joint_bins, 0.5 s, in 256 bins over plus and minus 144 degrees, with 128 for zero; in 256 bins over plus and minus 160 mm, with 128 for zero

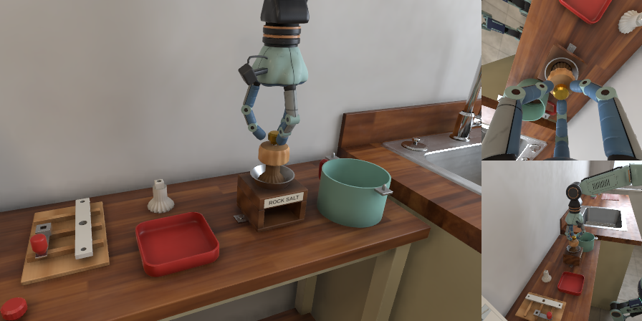R joints 6 10 89 1 71 -1, 462 -52 171, -1 -1 -100, 99 -10 0, 31, tips 0 -23 146, 20 12 147, -21 12 147. Torso joints 196. Base. Camera -8 287 381, 79 -45 -42, -49 -87 3

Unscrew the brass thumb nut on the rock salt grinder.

128 128 128 128 129 185 56 128 128 128 128 128 128 128 128 128 128 128 128 128
